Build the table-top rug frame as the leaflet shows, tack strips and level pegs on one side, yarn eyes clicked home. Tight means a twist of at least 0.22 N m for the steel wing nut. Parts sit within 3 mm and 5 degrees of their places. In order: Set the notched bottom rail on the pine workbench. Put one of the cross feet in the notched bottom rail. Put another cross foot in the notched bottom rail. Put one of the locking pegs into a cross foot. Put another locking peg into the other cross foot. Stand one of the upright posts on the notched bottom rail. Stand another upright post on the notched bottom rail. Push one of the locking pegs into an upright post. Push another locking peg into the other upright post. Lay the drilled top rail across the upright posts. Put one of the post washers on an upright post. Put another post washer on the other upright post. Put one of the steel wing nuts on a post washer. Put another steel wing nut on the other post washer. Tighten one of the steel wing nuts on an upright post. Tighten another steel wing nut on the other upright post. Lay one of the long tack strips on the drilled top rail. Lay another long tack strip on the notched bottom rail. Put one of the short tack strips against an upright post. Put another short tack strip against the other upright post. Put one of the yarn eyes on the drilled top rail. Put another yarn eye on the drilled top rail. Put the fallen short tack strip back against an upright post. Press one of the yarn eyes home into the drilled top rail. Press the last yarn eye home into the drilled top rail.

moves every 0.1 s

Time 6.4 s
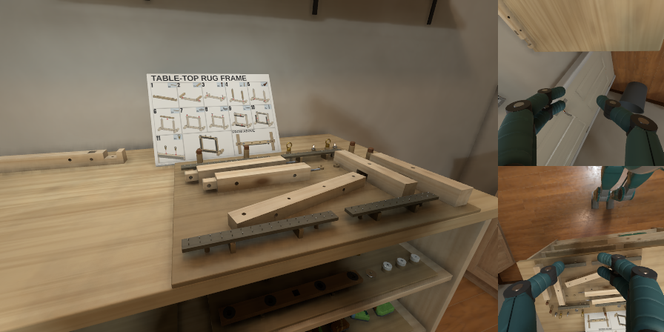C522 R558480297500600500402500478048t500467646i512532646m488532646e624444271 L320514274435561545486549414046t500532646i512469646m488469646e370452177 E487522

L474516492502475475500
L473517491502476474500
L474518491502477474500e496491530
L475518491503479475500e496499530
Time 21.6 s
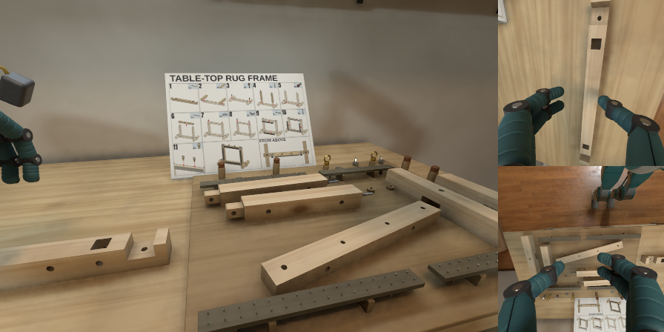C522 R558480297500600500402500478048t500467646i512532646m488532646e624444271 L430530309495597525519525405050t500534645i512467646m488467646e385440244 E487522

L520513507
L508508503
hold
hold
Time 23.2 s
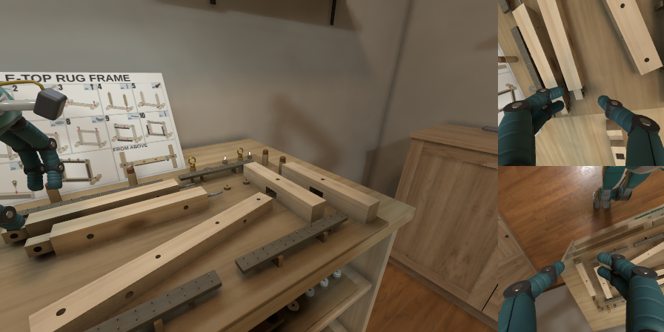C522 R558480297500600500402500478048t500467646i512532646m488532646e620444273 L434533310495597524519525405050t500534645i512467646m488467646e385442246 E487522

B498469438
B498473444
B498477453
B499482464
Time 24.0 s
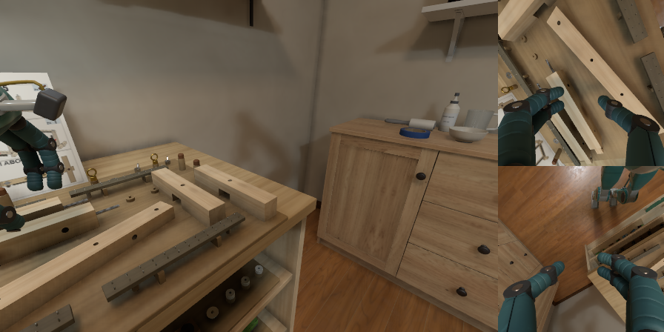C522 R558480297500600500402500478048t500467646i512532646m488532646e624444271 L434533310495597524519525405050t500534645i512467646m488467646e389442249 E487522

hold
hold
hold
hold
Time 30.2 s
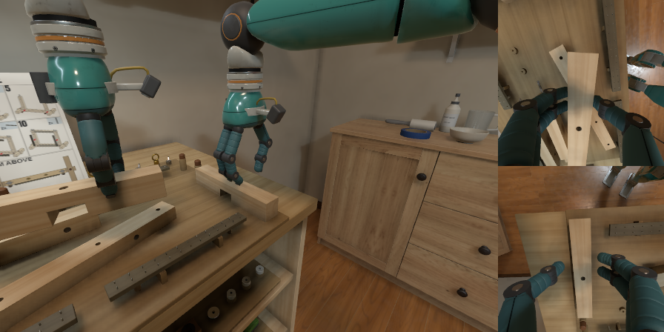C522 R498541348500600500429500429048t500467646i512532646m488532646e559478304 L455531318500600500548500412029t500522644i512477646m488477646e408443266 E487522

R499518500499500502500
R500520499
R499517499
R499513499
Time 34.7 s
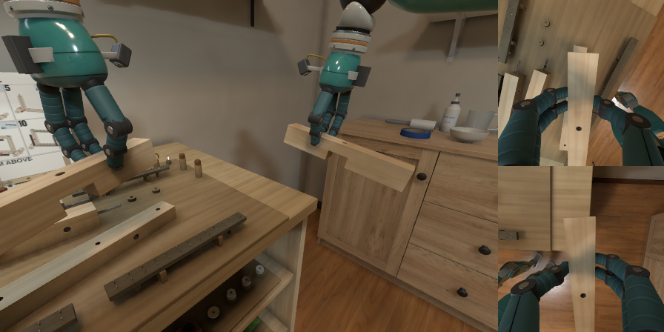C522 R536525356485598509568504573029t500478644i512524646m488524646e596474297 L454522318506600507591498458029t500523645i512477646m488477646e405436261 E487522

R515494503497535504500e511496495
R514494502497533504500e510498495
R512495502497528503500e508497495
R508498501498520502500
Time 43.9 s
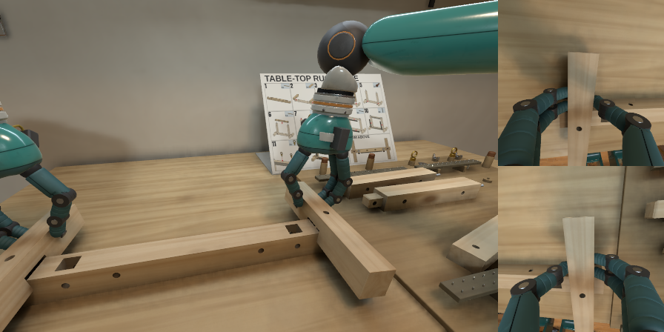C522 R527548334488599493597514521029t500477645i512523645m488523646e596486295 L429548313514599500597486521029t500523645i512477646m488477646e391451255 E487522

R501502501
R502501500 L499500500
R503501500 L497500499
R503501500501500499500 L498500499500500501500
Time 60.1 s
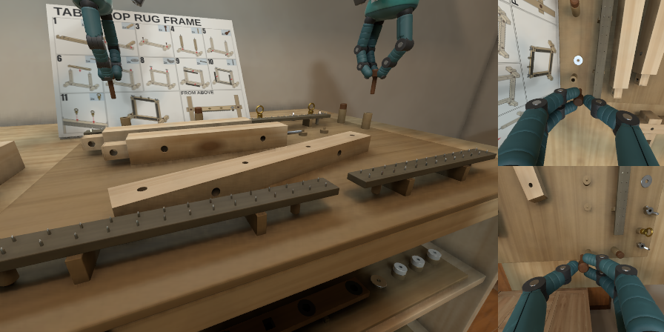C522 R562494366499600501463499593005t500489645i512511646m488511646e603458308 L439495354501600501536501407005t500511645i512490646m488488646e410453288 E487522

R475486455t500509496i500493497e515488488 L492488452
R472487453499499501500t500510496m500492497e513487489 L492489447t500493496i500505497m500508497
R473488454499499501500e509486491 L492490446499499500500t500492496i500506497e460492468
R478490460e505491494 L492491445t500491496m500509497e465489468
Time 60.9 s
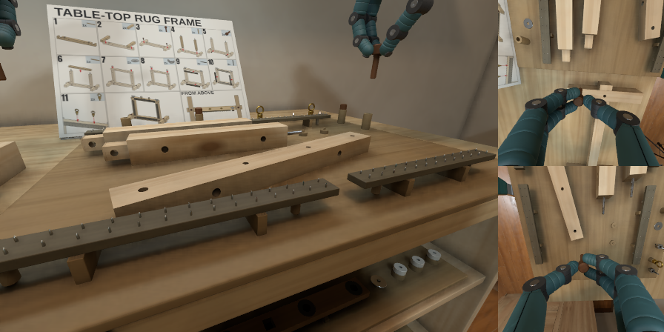C522 R548488341499600500462500592005t500489645i512510646m488511646e609451302 L433487315500600501537501407005t500511645i512491646m488488646e381447264 E487522

L500499496
R500500501
hold
R500499500 L500498501
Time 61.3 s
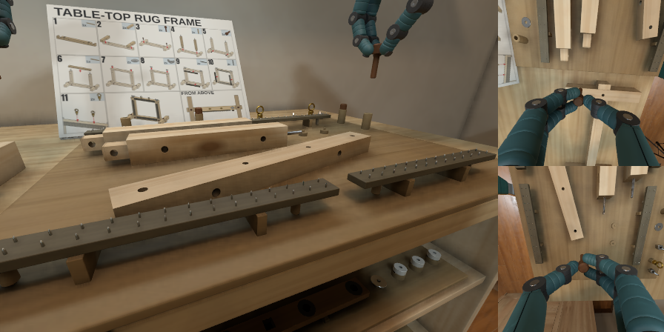C522 R548487341499600500461500592005t500489645i512510646m488511646e609451302 L433487315500600501537501407005t500511645i512491646m488488646e381447264 E487522

R500492500501500500500e500499500 L500492500e501500502
R500483500e499496501 L500484500e501498503
R500476500501500501500e497493502 L500477500501500500500e503494503
R500484500e497495500 L500483500e502494502
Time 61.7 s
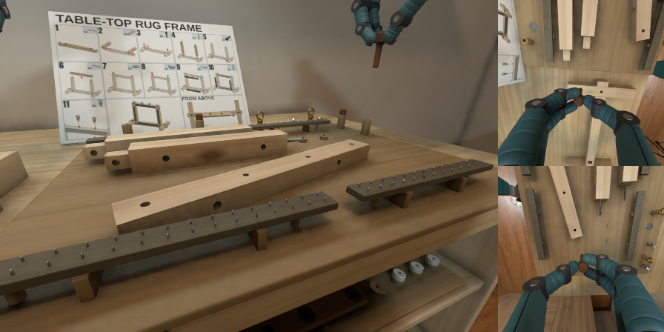C522 R548483340498600501461498592005t500489645i512510646m488511646e608453302 L433483315500600502537502407005t500511645i512491646m488488646e382449264 E487522

R500492499e499496500 L500492500e502496500
R500486500e498490499 L500487500e502490499
R500482500501500500500e498485498 L501481500e503485498
R500483499e498485497 L500482499501500500500e503486498
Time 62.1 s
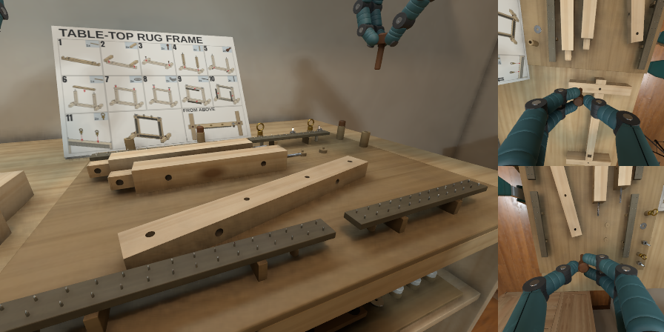C522 R548484339498600502461498592005t500489645i512510646m488511646e607455301 L434484314500600502537502407005t500511645i512491646m488488646e383451263 E487522

R500482499e497484497 L500482499e503485497
R500480500e497483497 L500481500e504483496
R500483500e497484496 L500483500e505484496
R500482500e496483495 L500482499e506483495
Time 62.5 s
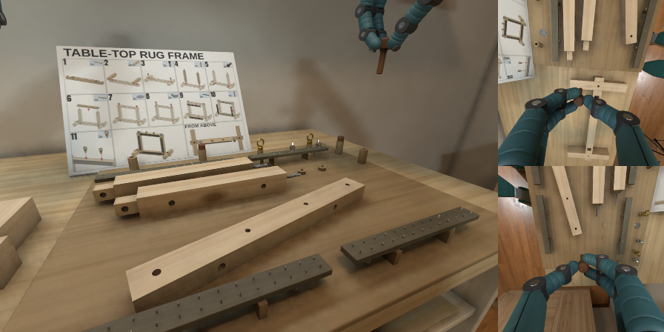C522 R549486338498600502461497592005t500489645i512510646m488511646e606458298 L434486312500600503537502407005t500511645i512491646m488488646e385454260 E487522

R500482500e495483494 L500482500e507482494
R500486500e494485493 L500486500e509485494
R500493501499500499500e493488492 L500493501499500500500e510490493
R500502501498500499500e493498496 L500502502498500500500e508500498
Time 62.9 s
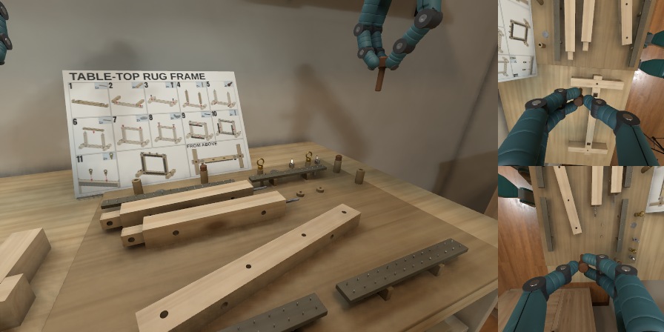C522 R549493337499600501461498592005t500489645i512510646m488511646e604465294 L434493311500600502537502407005t500511645i512491646m488488646e389462256 E487522

R500507501e496505500 L500507502e504506501
hold
Lt500492497i500505498m500510496
hold
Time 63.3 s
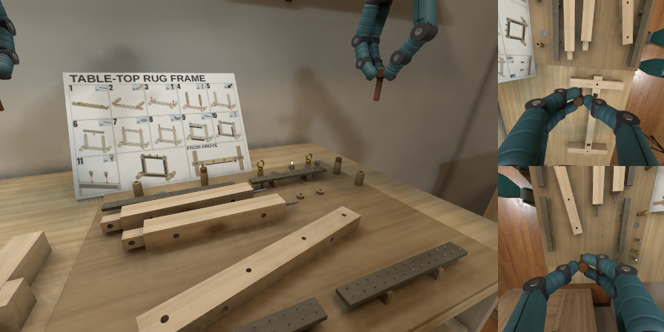C522 R549496337499600500461500592005t500489645i512510646m488511646e603466294 L434495312500600501537500407005t500511645i512491646m488488646e390463256 E487522

hold
B500502500
B500504501
B499507502
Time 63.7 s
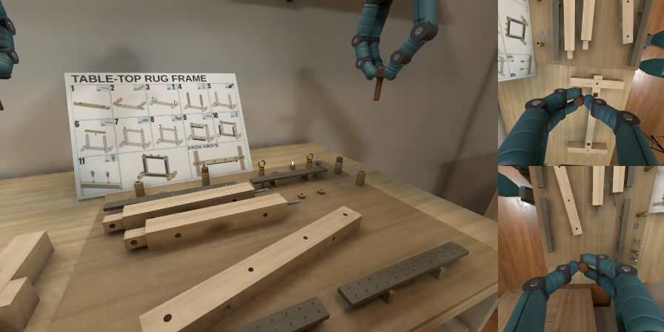C522 R549495337499600500461500592005t500489645i512510646m488511646e603466294 L434495311500600501537501407005t500511645i512491646m488488646e390463256 E487522

B499511503
B498515503
B498518504
B498521505
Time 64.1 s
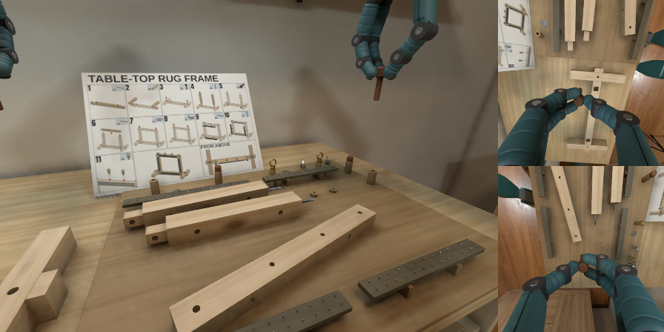C522 R549495337499600500461499592005t500489645i512510646m488511646e604466294 L434495311500600501537501407005t500511645i512491646m488488646e391463257 E487522

B498523505
B498526505
B497528506
B497531507
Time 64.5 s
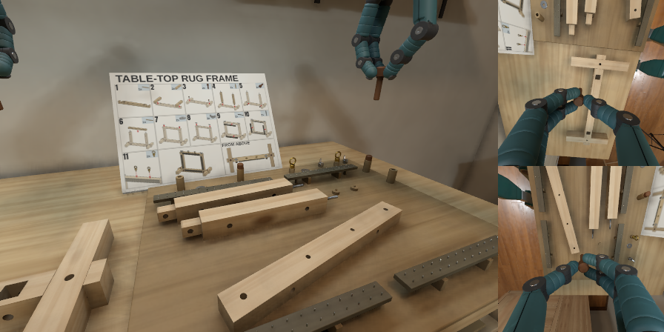C522 R549495337499600500461499592005t500489645i512510646m488511646e605466294 L434495311500600501537501407005t500511645i512491646m488488646e392463257 E487522

B497533508
B497535508
B496536508
B496537508
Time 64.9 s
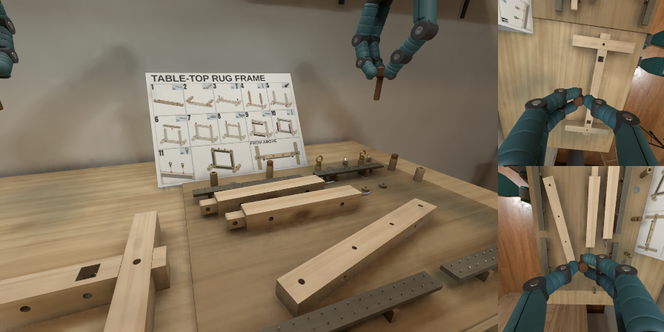C522 R549495337499600500461500592005t500489645i512510646m488511646e603466294 L434495311500600501537501407005t500511645i512491646m488488646e390463256 E487522

B496538509
B496538509
B496538509
B496539508
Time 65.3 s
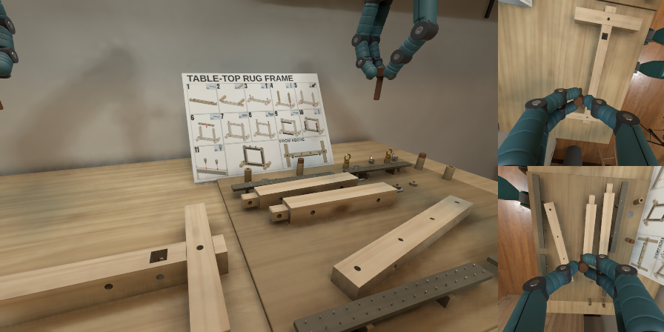C522 R549495337499600500461499592005t500489645i512510646m488511646e605466294 L434495311500600501537501407005t500511645i512491646m488488646e392463257 E487522

B496539508
B496538508
B496537509
B497535508
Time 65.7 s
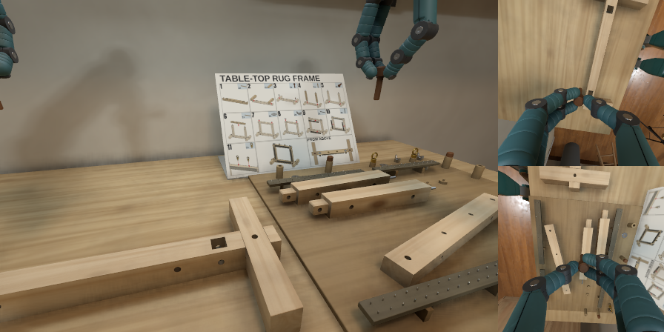C522 R549495337499600500461499592005t500489645i512510646m488511646e605466294 L434495311500600501537501407005t500511645i512491646m488488646e392463257 E487522

B497533508
B497532507
B497530507
B497528506
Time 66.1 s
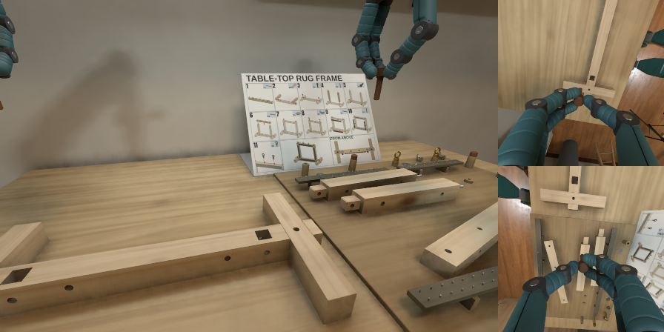C522 R549495337499600500461499592005t500489645i512510646m488511646e605466294 L434495311500600501537501407005t500511645i512491646m488488646e392463257 E487522

B497525506
B498522505
B498519504
B499517504
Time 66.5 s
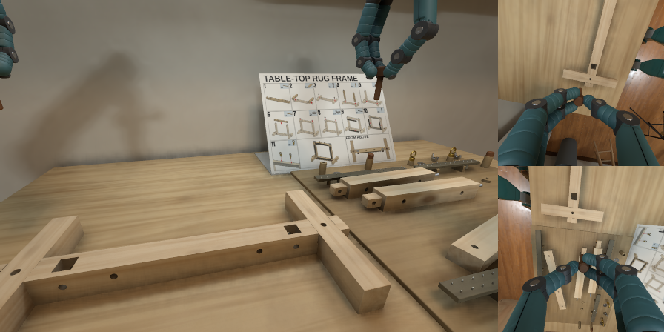C522 R549495337499600500461499592005t500489645i512510646m488511646e604466294 L434495311500600501537501407005t500511645i512491646m488488646e391463257 E487522

B499514503
B499510502
B499506501
hold
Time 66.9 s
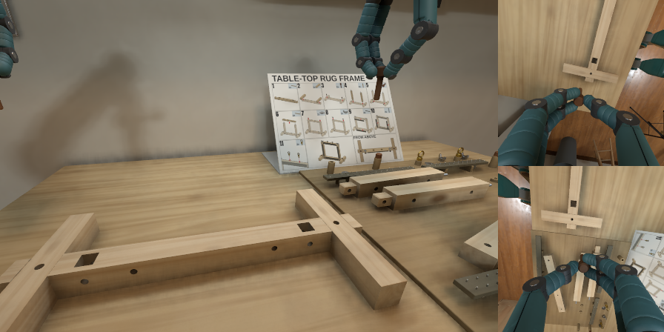C522 R549495337499600500461499592005t500489645i512510646m488511646e603466294 L434495311500600501537501407005t500511645i512491646m488488646e390463256 E487522

hold
hold
hold
hold
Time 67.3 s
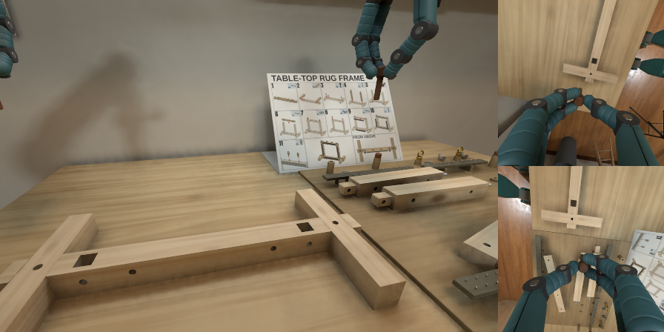C522 R549495337499600500461499592005t500489645i512510646m488511646e603466294 L434495311500600501537501407005t500511645i512491646m488488646e390463256 E487522

R496512496e505498497 L501512497e495498495
R492526491e509496494 L502526494501500501500e490495490
R489537487501500500500e509502494 L501537491e488501488
R485543485501500501500e506512496 L502543489501500501500e490512489
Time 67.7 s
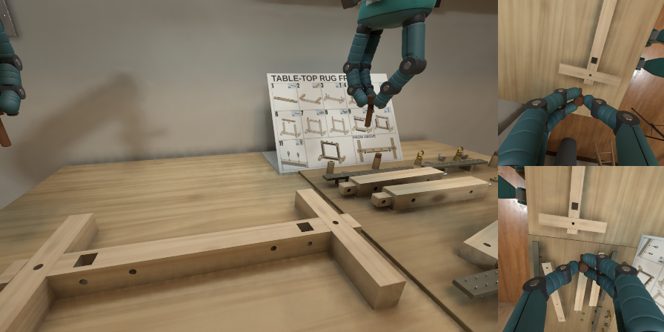C522 R545507333499600501461499592005t500489645i512510646m488511646e606466292 L435507309499600502537502407005t500511645i512491646m488488646e387462253 E487522

R484548484 L503548488501500501500e491520491
R484547484501500501500 L503548488502500501500
R485548483 L502548488
R485545484501500501500 L502545489501500501500
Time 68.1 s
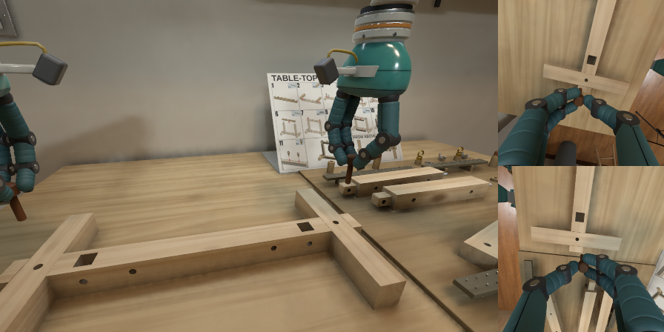C522 R538528326498600502461498592005t500489645i512510646m488511646e606476292 L436528303497600504537505407005t500511645i512491646m488488646e384472249 E487522

R487539487 L503539491501500501500
R490530490 L502530492
R495516494 L501516496501500500500
hold
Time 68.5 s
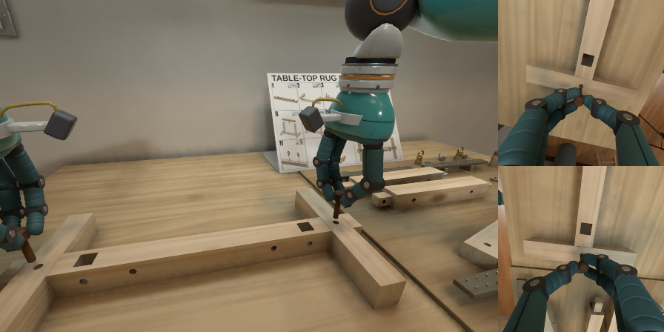C522 R534539322498600502461497592005t500489645i512510646m488511646e605483292 L437539301497600505537506407005t500511645i512491646m488488646e383478247 E487522

R500500500
hold
R501501500 L500501500
R501503500 L501503500i500504499m500510495
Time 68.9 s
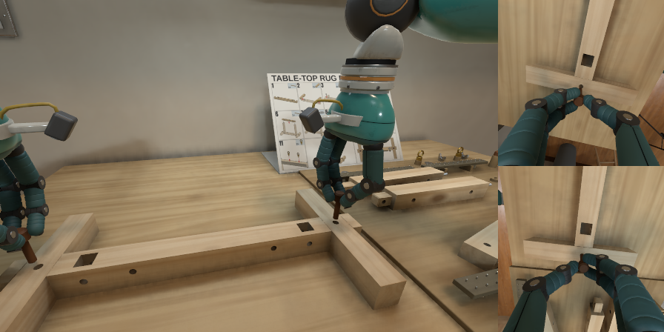C522 R534539322498600502462497592005t500489645i512510646m488511646e605483291 L437539301497600505537506407005t500511645i512491646m488488646e383478247 E487522

R502505501501500500500 L501505500499500499500
R501505501 L501505500
R501504500 L500504500
R500503500 L500503501
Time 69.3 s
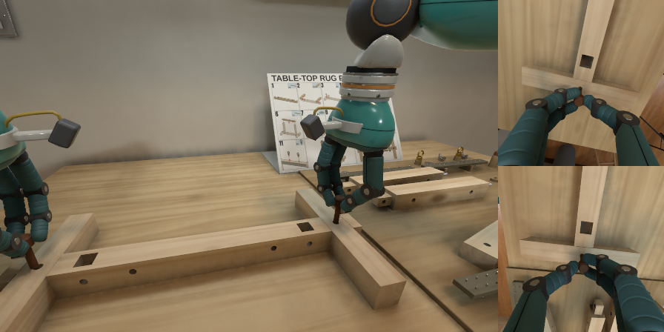C522 R535541322498600503462496592005t500489645i512510646m488511646e605484291 L437541301498600504537505407005t500511645i512491646m488489646e383480247 E487522

L500502501
R499501500 L501502500
R498501500
R499501501 L499502501
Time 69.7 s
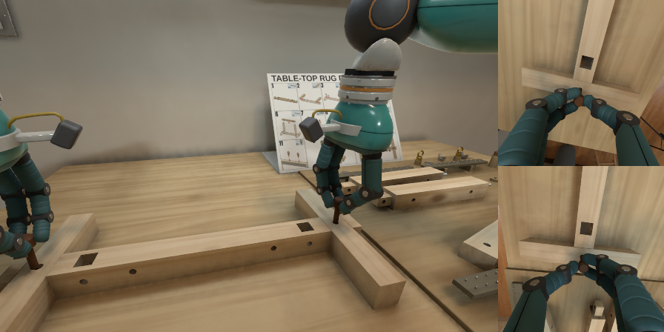C522 R535542322498600503462496592005t500489645i512510646m488511646e605484291 L437541301498600505537505407005t500511645i512491646m488489645e383480248 E487522

R501500502
R502500501 L498502500
R501501499 L498502499
L499503498
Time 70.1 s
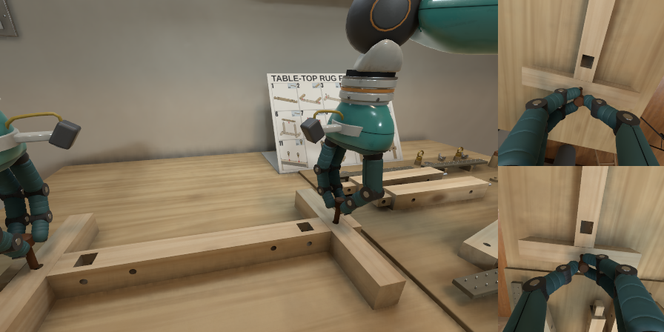C522 R535542322498600503462496592005t500489645i512510646m488511646e605484291 L437541301498600505537505407004t500511645i512491646m488489645e383480248 E487522

R499500499 L500503499
R499501499 L500504500
R499502500 L500505500
R500502501 Li500504498m500508497
